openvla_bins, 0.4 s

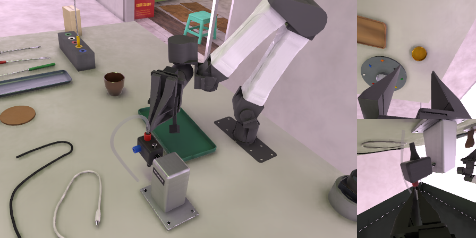R -61 17 686, -36 55 -75, 93 28 -24, 6. L 244 367 279, -9 81 57, 58 51 -63, 75. Camera 553, 10 -80 -59

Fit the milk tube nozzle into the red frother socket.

128 127 127 127 130 126 5 128 128 128 128 128 128 255
